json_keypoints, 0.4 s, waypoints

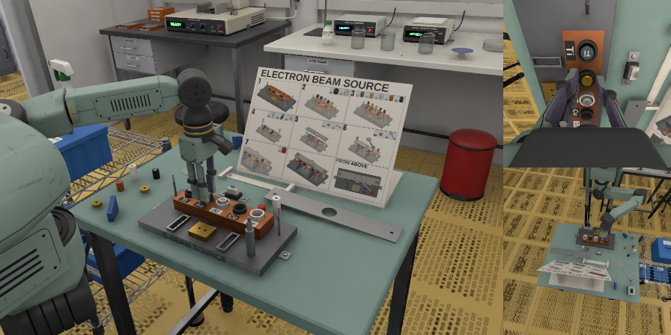R 668 78 79, 0 0 -100, 100 0 0, 29. Base. Camera 40 -482 595, 72 49 -49, 54 -84 -5
{"arm": {"points": [668.7, 77.8, 198.6, 644.0, 77.8, 78.6, 692.7, 77.9, 78.5]}, "base": [0.0, 0.0, 0.000]}

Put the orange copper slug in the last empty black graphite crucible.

{"arm": {"points": [666.9, 109.5, 237.6, 639.8, 109.5, 117.6, 693.5, 109.6, 117.5]}, "base": [-0.1, -0.2, 0.000]}
